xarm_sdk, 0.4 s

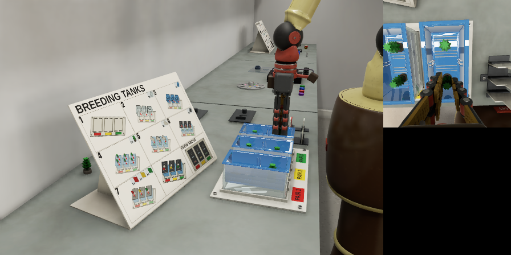R 355 198 98, 0 1 -100, 0 -100 -1, 19. Base. Camera 299 1265 479, 29 -89 -34, -95 -31 -1
arm.set_servo_cartesian([354.6, 198.4, 97.5, -179.6, 0.1, 0.2])
arm.set_gripper_position(121)
base.move(0.0, 0.0, 0.0)

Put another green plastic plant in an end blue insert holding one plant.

arm.set_servo_cartesian([353.6, 199.9, 96.2, -179.6, -0.1, 0.1])
arm.set_gripper_position(66)
base.move(0.0, -0.2, 0.0)
